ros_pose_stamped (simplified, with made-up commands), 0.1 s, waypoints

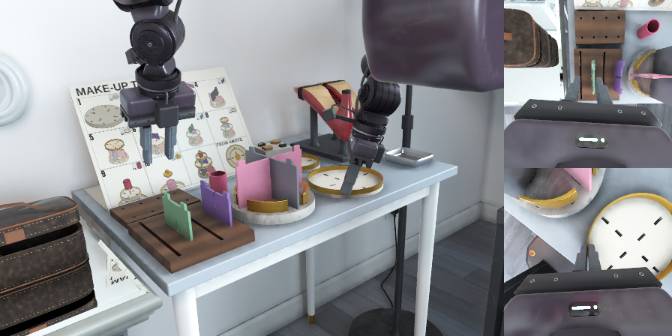R 358 -63 25, 19 24 -95, 77 -64 0, 3. L 396 335 177, 34 0 -94, 0 -100 0, 28. Base. Camera -330 567 389, 82 -47 -32, -51 -86 -6
right_pose: {position: {x: 0.3582, y: -0.0631, z: 0.0254}, orientation: {x: -0.895, y: -0.419, z: -0.140, w: 0.067}}
right_gripper: {position: 0.0035}
left_pose: {position: {x: 0.3960, y: 0.3352, z: 0.1773}, orientation: {x: -0.985, y: -0.001, z: -0.173, w: 0.000}}
left_gripper: {position: 0.0284}
base: {forward: 0.0000, left: 0.0000, turn_left: 0.000}

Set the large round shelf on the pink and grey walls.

right_pose: {position: {x: 0.3582, y: -0.0630, z: 0.1097}, orientation: {x: -0.897, y: -0.413, z: -0.144, w: 0.068}}
right_gripper: {position: 0.0000}
left_pose: {position: {x: 0.3959, y: 0.3351, z: 0.1774}, orientation: {x: -0.985, y: -0.001, z: -0.173, w: 0.000}}
base: {forward: -0.0004, left: 0.0002, turn_left: 0.000}
